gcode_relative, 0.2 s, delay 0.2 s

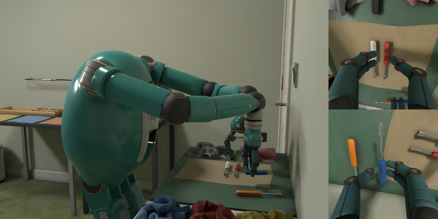R 530 -132 877, -1 1 -100, -30 96 1, 13, tips 0 -16 145, 12 14 146, -12 14 147. L 471 38 881, -14 0 -99, 99 -1 -14, 28, tips 0 23 145, 12 -22 147, -12 -22 146. Base. Camera 572 -1354 1299, -27 95 -17, 96 27 -1

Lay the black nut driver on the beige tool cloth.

T1 G91 G1 X-5.4 Y8.4 Z3.6 A0.0 B-0.1 C6.5 S0.0
T2 G91 G1 X-1.9 Y13.1 Z3.5 A-0.1 B-1.5 C-0.4 S28.5
